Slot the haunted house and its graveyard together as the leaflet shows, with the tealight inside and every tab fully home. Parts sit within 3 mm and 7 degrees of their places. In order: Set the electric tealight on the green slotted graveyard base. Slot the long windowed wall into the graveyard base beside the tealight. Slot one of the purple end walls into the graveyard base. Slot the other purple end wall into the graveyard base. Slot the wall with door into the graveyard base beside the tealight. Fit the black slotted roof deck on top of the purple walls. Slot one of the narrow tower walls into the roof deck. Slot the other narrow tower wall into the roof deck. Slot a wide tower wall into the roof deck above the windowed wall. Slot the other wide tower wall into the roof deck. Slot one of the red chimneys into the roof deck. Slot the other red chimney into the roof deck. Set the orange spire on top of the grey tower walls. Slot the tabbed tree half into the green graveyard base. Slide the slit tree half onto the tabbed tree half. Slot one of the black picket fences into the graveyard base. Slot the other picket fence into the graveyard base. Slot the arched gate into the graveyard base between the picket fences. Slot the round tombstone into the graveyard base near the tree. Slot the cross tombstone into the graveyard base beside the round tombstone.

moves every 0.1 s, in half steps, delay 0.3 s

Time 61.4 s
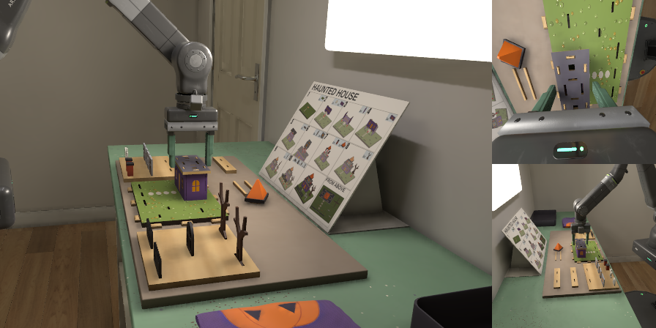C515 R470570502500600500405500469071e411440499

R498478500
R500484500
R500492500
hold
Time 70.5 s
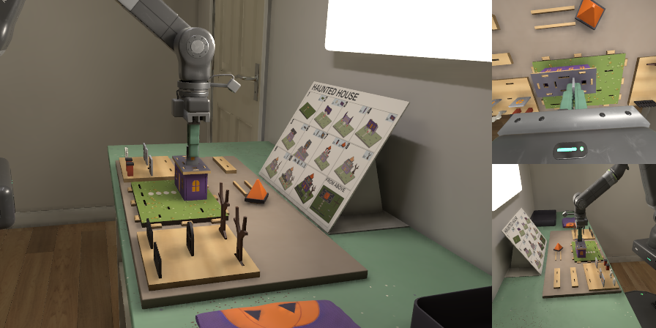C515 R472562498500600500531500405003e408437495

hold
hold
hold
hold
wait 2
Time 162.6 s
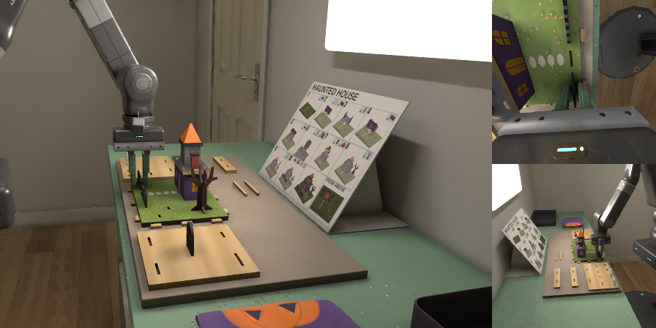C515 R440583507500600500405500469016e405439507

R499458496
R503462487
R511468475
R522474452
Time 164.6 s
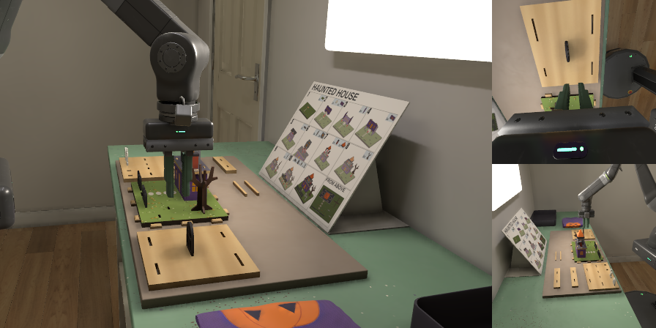C515 R473566439500600500405500469016e414440467

R508520480
R502528491
R500534498
R498534500
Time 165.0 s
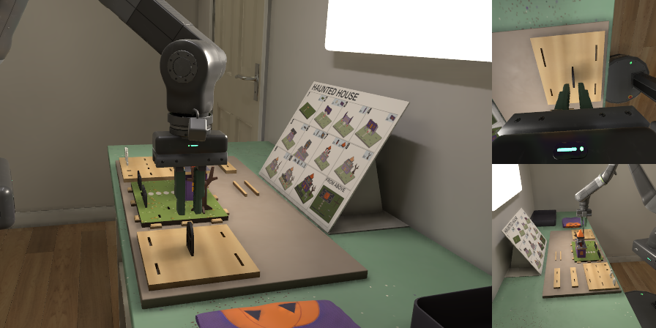C515 R479569427500600500405500469016e419446460

R498532500
R498522500
R498512500
hold
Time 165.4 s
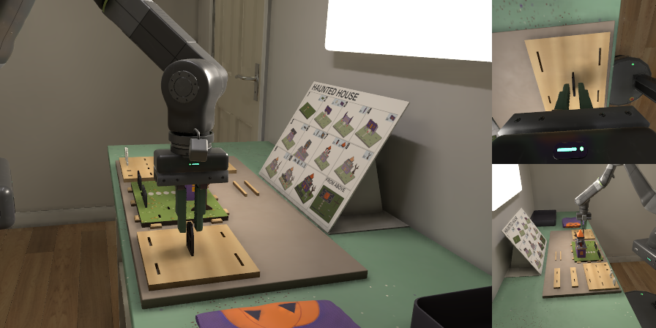C515 R479576426500600500405500469016e423450458

hold
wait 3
R497498503
hold
hold
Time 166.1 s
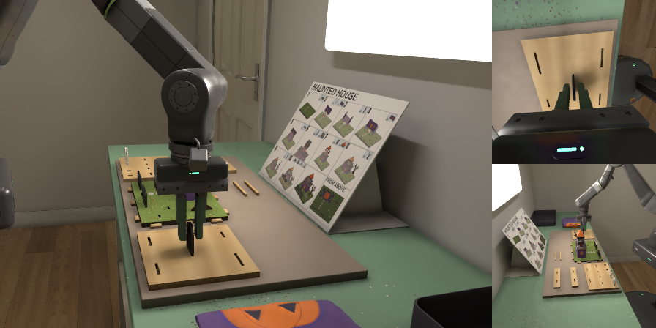C515 R479579426500600500405500469016e425451457

hold
R498498500500500500484
hold
hold
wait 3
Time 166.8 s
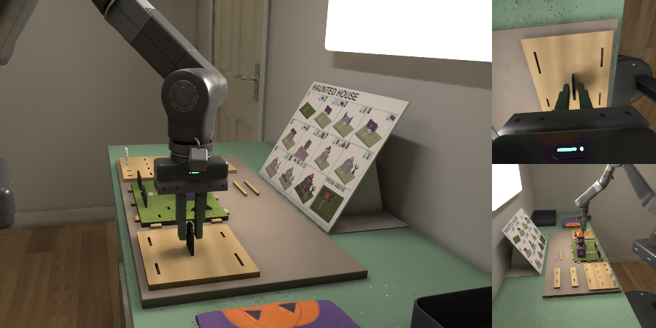C515 R479579426500600500405500469016e425451458

hold
hold
R498480500
R497462503
R491458512
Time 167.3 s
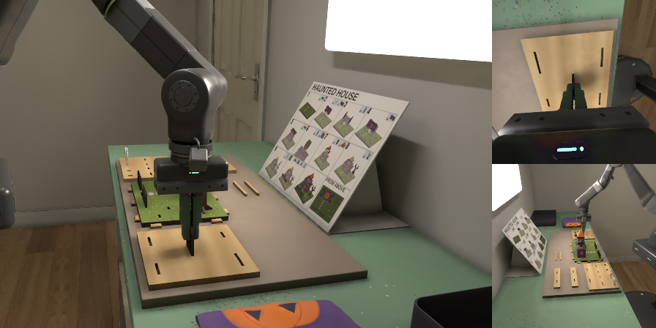C515 R479579426500600500405500469003e425451458

R483466526
R474470547
R462474566
R453478581
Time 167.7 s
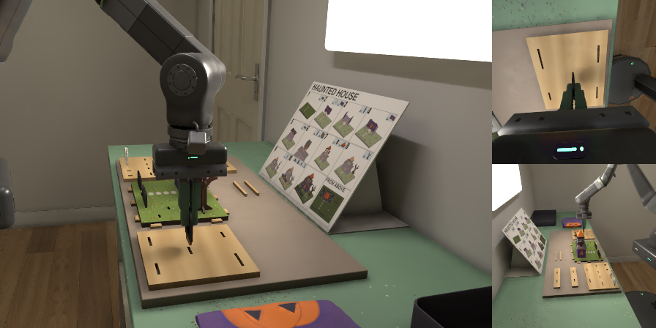C515 R478572428500600500405500469003e422448459

R448480588
R447482592
R447484592
R447488592
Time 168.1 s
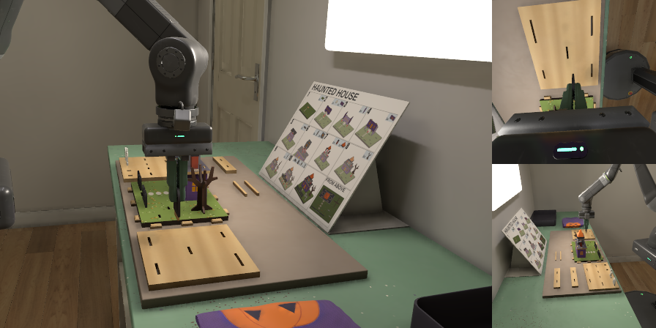C515 R470567443500600500405500469003e415441467

R447490590
R449490592
R449492592
R447496592
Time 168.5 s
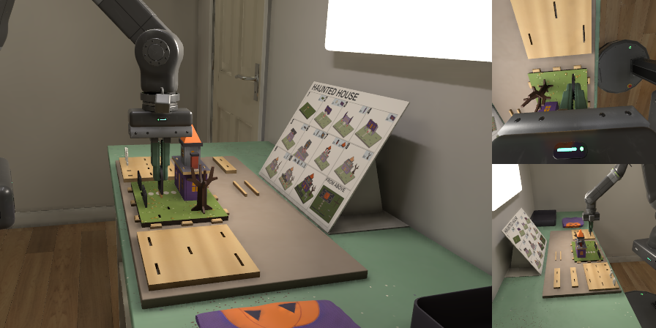C515 R460564462500600499405500469003e405434477

R448498588
R457502573
R466506557
R478512538
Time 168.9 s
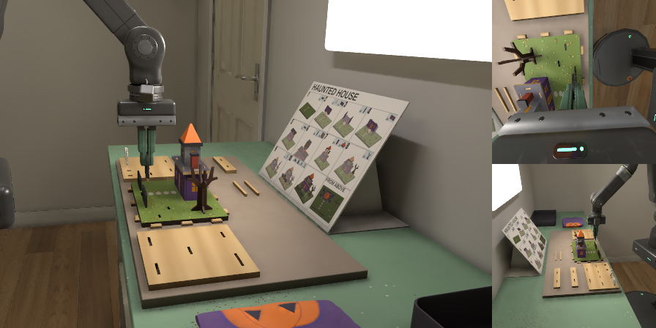C515 R449563482500600499405500469003e397430486

R486518522
R496526511
R503532503
R504534501
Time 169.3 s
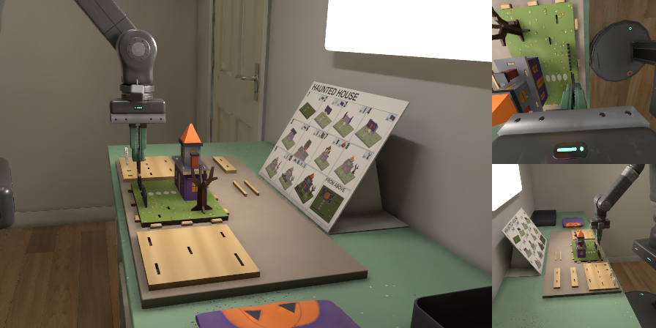C515 R443565493500600500405500469003e393429492

R504532501
R500522500
R500512500
hold
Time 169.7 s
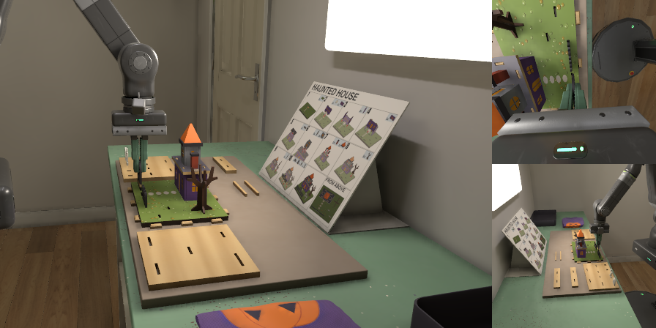C515 R444572494500600500405500469003e399432495

hold
hold
R500500500
R502504500
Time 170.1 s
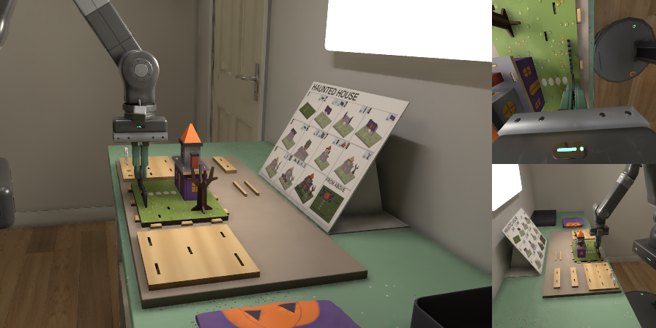C515 R444575494500600500405500469003e402434496

R502508500
R500508500
R500508500
R498508500
R498510500
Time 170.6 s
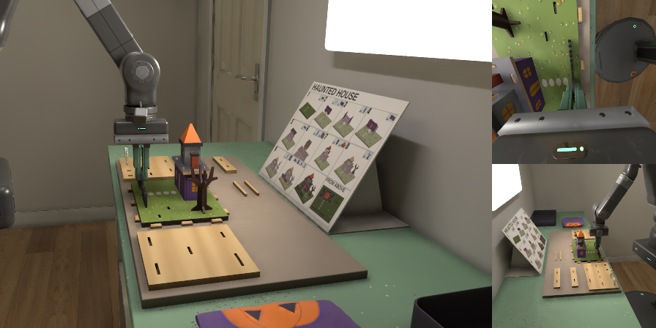C515 R444576494500600500405500469003e403434496

R498510498
R498508498
hold
hold
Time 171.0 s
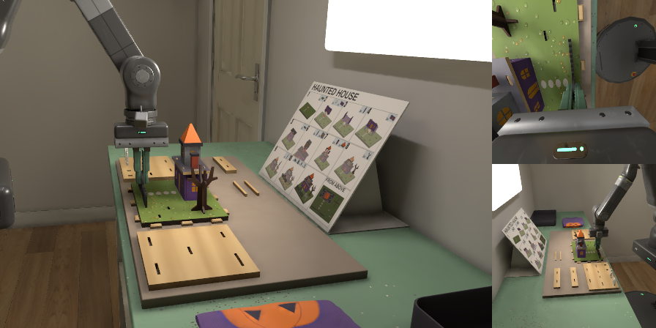C515 R445578494500600500405500469003e405436497

R498502500500500500513
hold
hold
hold
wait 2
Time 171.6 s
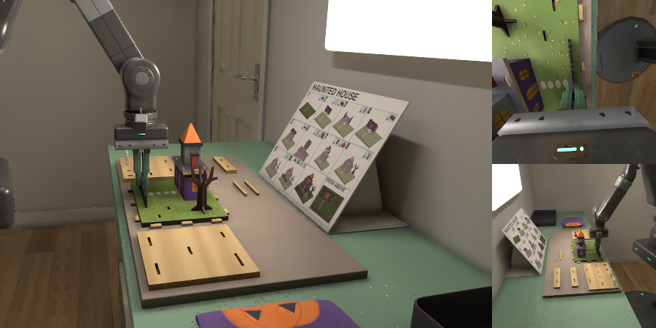C515 R445579494500600500405500469003e406436497

hold
hold
hold
hold
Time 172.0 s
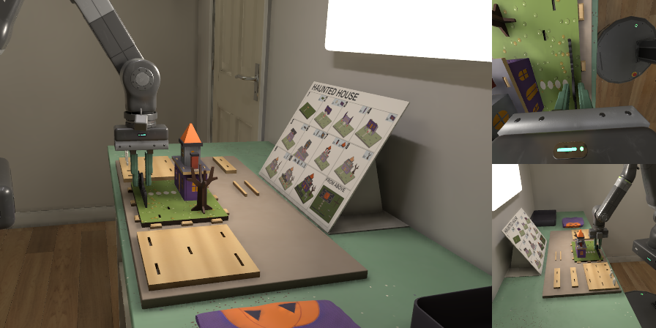C515 R445579494500600500405500469016e406436497

R498482498
R498464498
R498454500
R498456502
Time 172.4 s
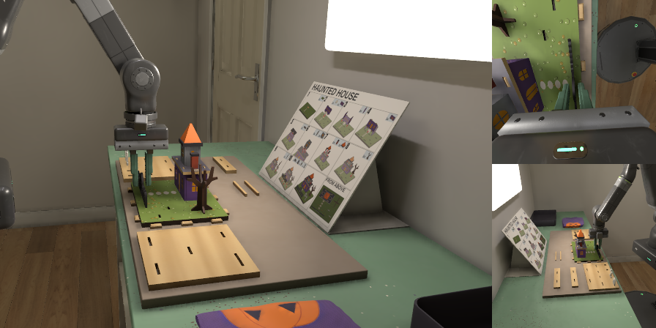C515 R445579494500600500405500469016e406436497

R494462512
R488470527
R479478550
R471484570
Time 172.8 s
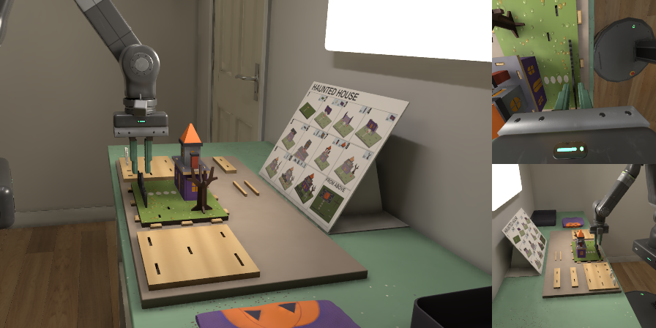C515 R444571494500600500405500469016e399432495

R464490586
R462494595
R461498599
R461502599
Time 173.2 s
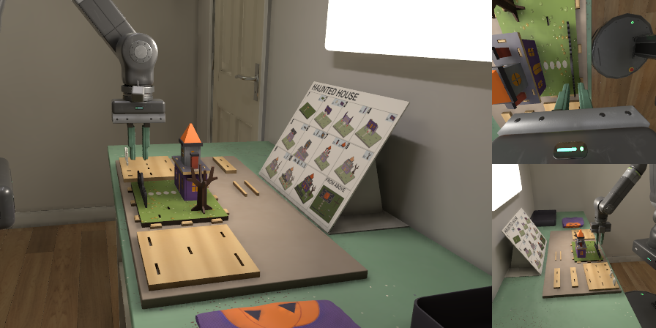C515 R441566504500600500405500469016e391429498

R461504599
R461506597
R459508598
R461510599
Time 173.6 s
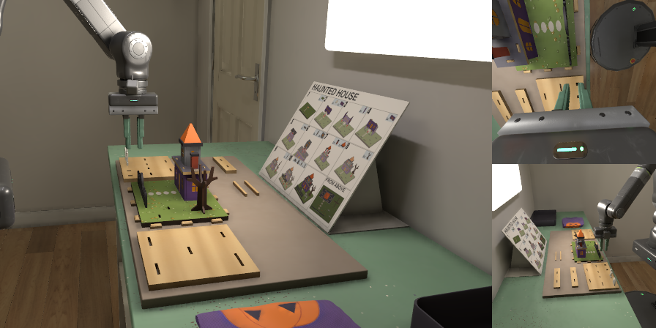C515 R433565525500600499405500469016e386429507

R461512599
R462514595
R467514581
R475516561
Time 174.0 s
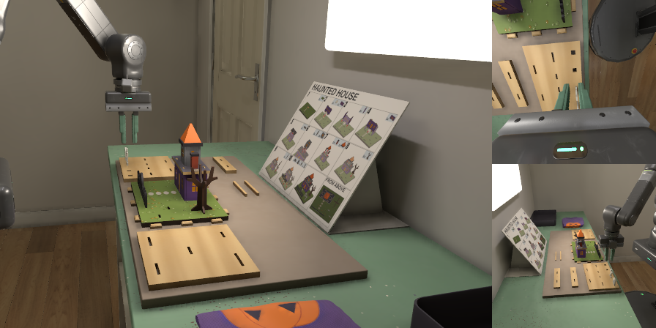C515 R425567546500600499405500469016e382432518

R484518538
R490522521
R496526509
R498528502
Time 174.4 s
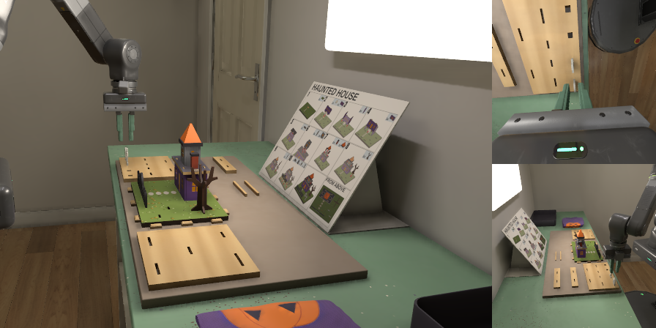C515 R418570564500600499405500469016e379436528

R500526498
R499524496
R500518498
R500510498
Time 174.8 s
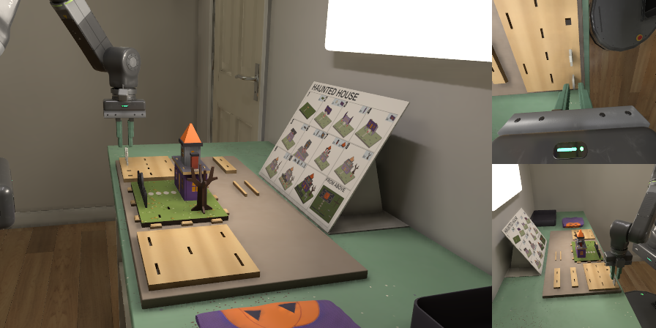C515 R417576567500600500405500469016e380439533

hold
hold
hold
hold
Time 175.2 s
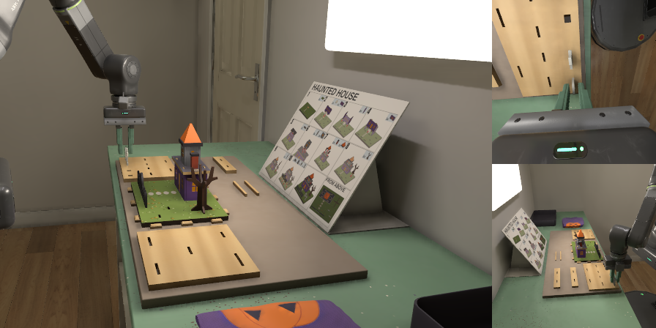C515 R417580567500600500405500469016e382442536

R499500496
R501500496
hold
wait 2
R499498496500500500484
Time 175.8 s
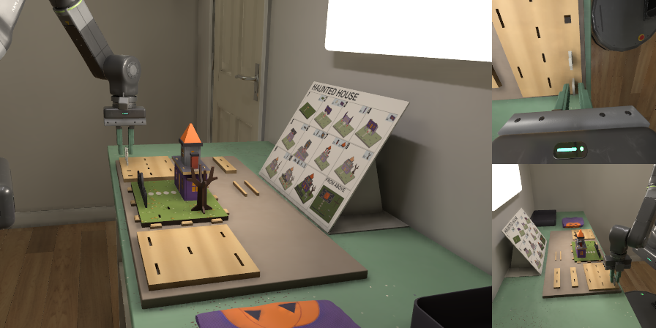C515 R417580567500600500405500469016e382442536

hold
hold
hold
hold
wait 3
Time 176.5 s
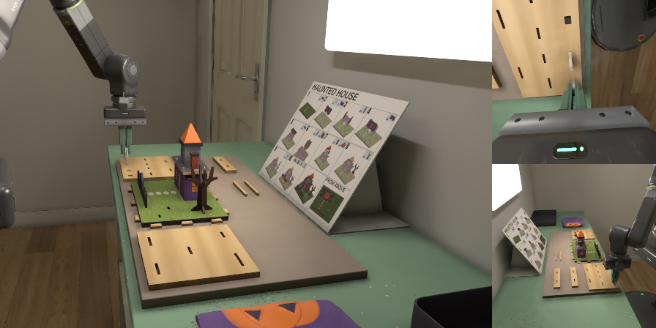C515 R417580567500600500405500469003e382442536

hold
R500478498
R499452496
R505426487
R512412473
R523418450
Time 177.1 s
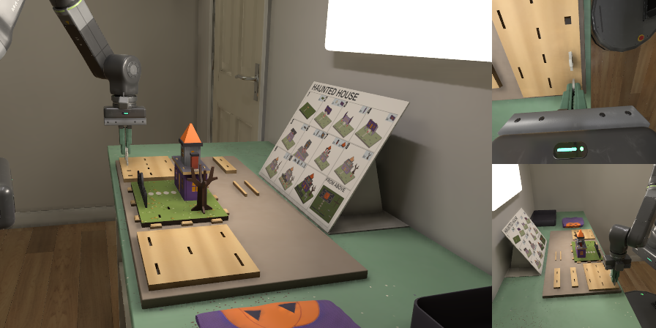C515 R417579567500600500405500469003e381441535

R533434427
R544454412
R548468403
R547480401
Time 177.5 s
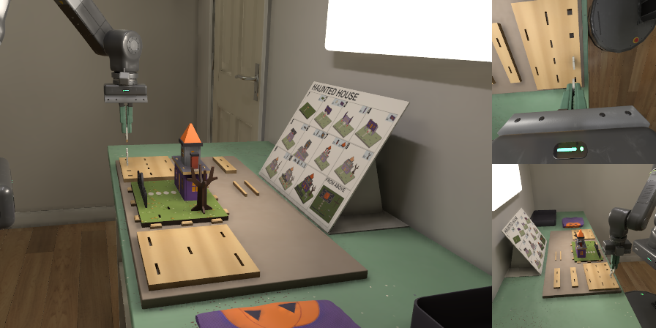C515 R420562561500600500405500469003e377432522

R547488401
R550496403
R549502401
R547508401
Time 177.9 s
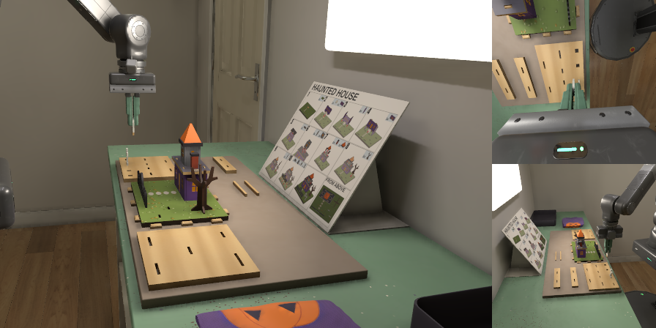C515 R429555542500600501405500469003e378427508

R547512401
R550514403
R550518403
R550522403
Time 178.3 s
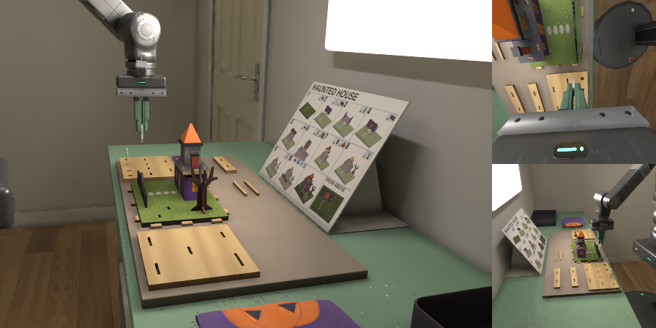C515 R440555521500600501405500469003e383426500

R549524401
R549528401
R548532405
R539536419
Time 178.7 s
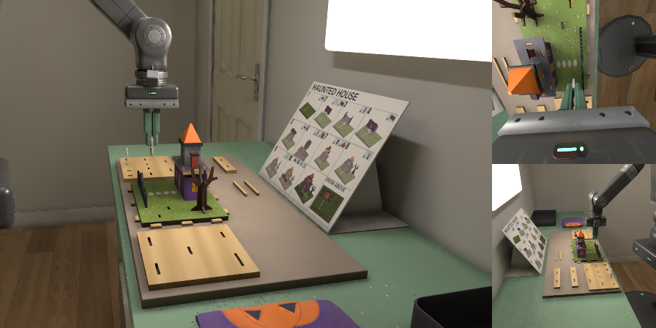C515 R450559500500600501405500469003e392428494

R531538438
R520538461
R512536479
R502534491
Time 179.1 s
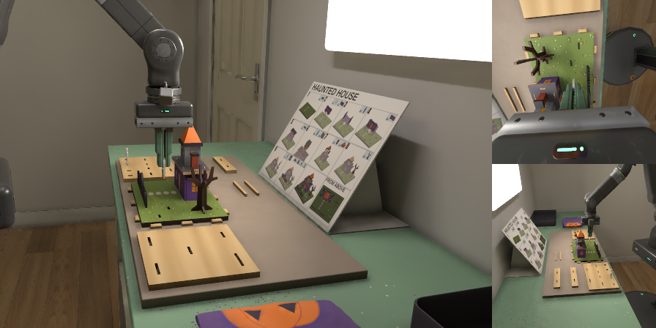C515 R460565480500600500405500469003e403433487

R499530496
R498518500
R498510500
hold
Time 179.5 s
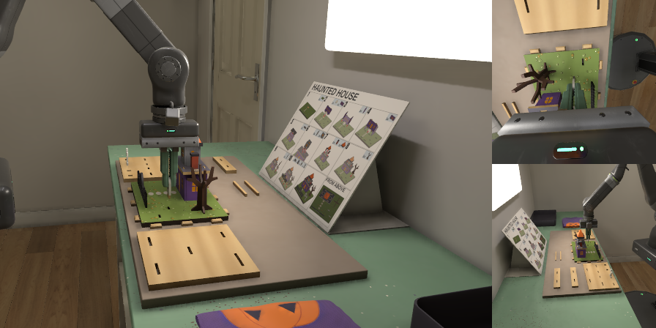C515 R463573474500600500405500469003e412438485

hold
hold
hold
hold
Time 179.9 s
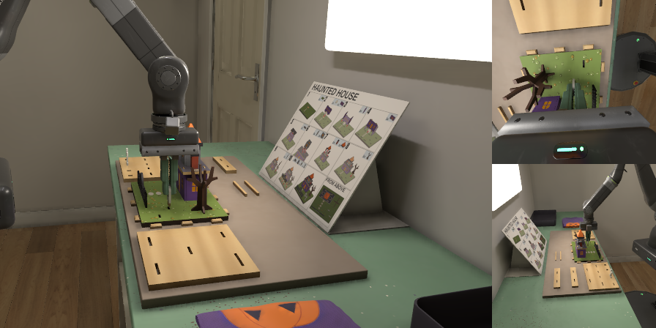C515 R463576474500600500405500469003e414440485

R497498503
hold
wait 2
R496500501
R496504501
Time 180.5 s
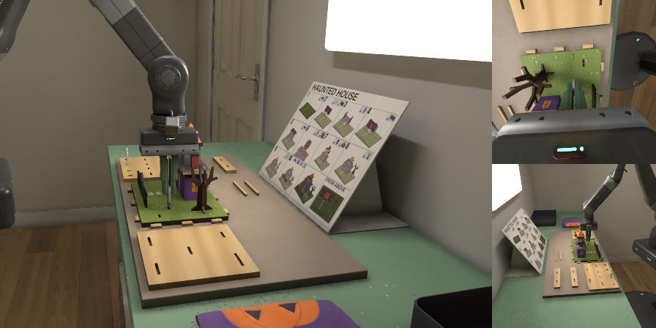C515 R463576474500600500405500469003e414440485

R498506500
R498508500
R498508500
R498510500
R498510500
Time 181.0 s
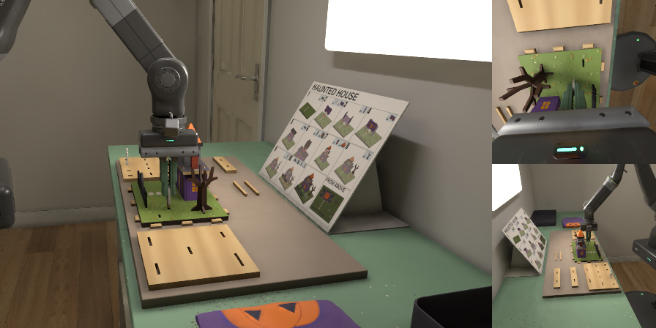C515 R462577474500600500405500469003e414440485

R498510500
R498508500
hold
hold
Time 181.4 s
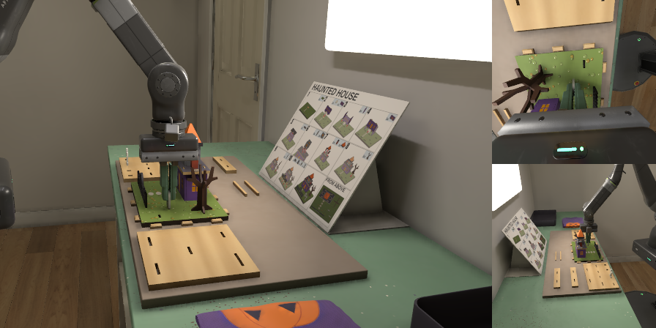C515 R462580474500600500405500469003e416441485

R498498500
hold
hold
hold
R498498500500500500513
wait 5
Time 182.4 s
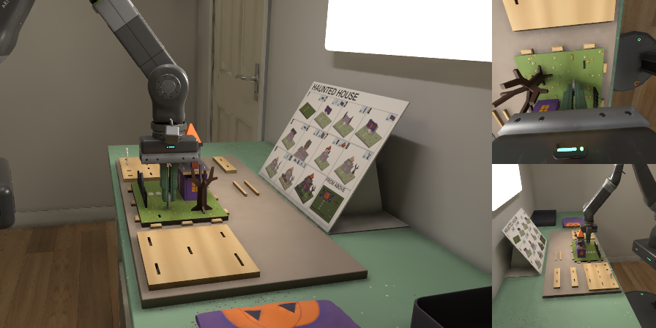C515 R463580474500600500405500469003e417442485

hold
hold
hold
hold
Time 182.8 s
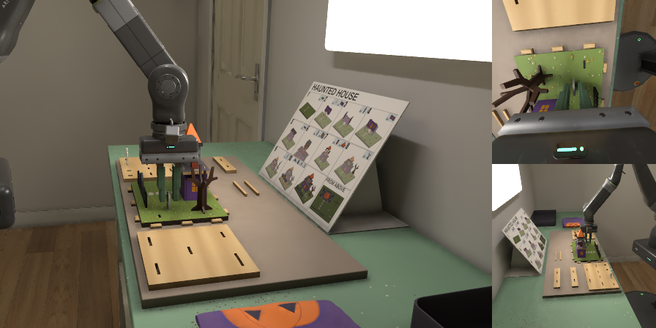C515 R463580474500600500405500469016e417442485

hold
R498488500
R498476500
R496464501
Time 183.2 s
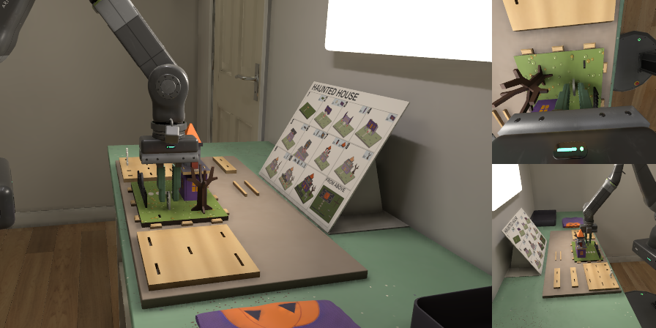C515 R463580474500600500405500469016e417442485

R494460501
R492456512
R485454526
R472456547
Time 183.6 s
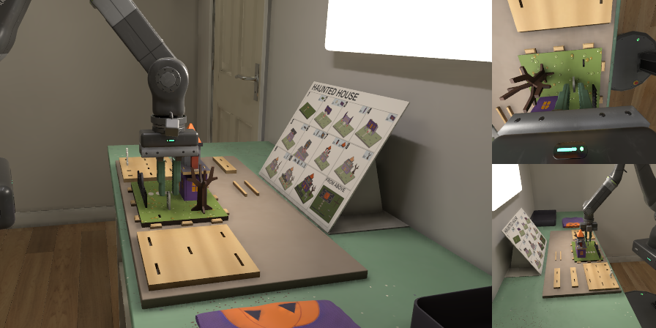C515 R462576474500600500405500469016e413439485

R462460568
R453468582
R451476591
R448486594
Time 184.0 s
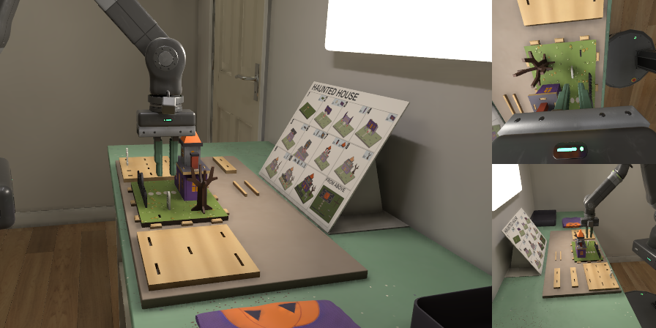C515 R460567480500600500405500469016e405434487

R448490594
R450496594
R450500594
R450504594
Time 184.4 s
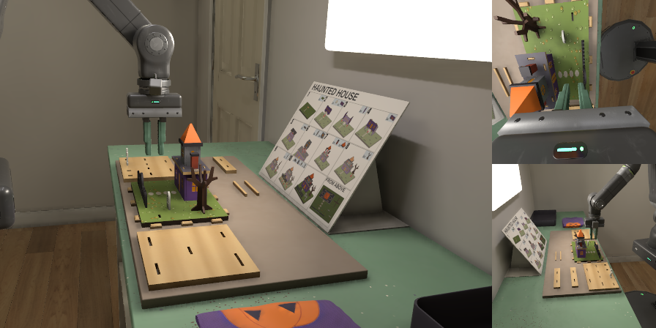C515 R450562499500600499405500469016e394429495

R450506594
R450510594
R450512594
R450514594
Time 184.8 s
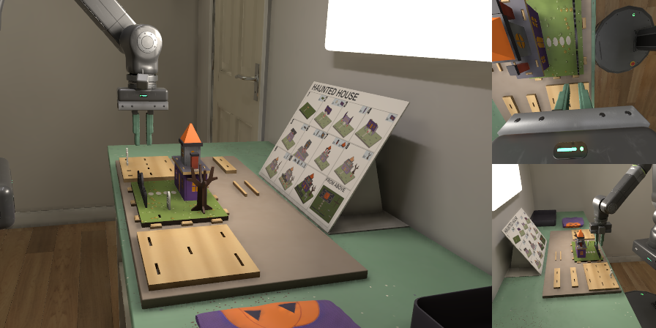C515 R439561519500600499405500469016e387428503

R451516591
R458518577
R466520559
R480524537
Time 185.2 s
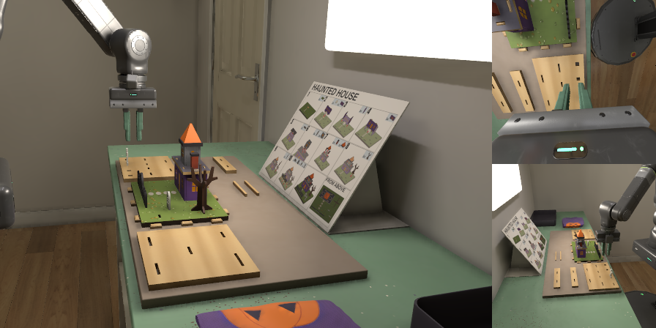C515 R429564539500600499405500469016e382430513

R488528521
R495532507
R498534500
R500532498
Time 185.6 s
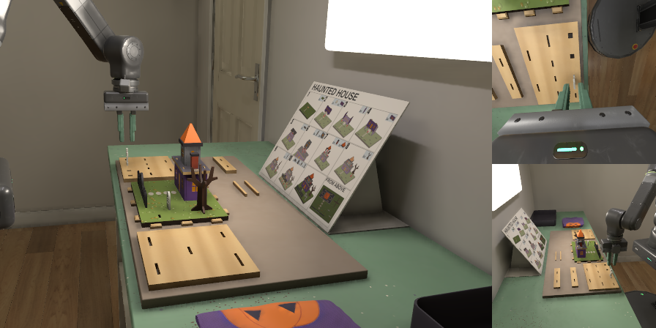C515 R422569553500600499405500469016e381433522

R500528498
R500520498
R500512498
hold
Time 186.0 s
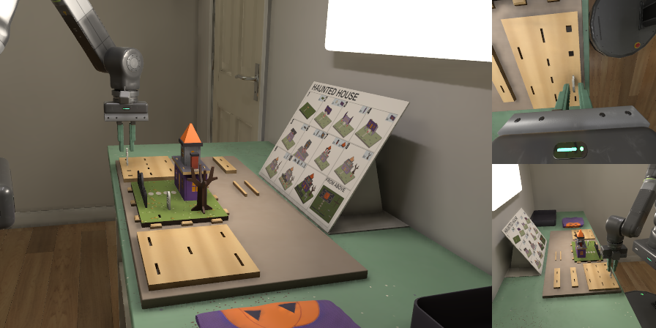C515 R421576554500600500405500469016e384437527

hold
hold
hold
hold
